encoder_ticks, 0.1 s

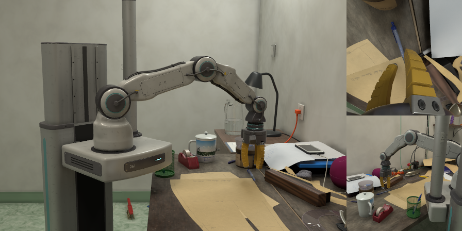R joints -63 66 63 51 -69, 313 491 50, 0 0 -100, 74 67 0, 36. Torso joints 509. Camera 1064 -759 478, -68 72 -16, 72 69 0
1336,2798,2761,2632,1260,36,509

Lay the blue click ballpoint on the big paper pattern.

1329,2815,2745,2630,1266,35,509
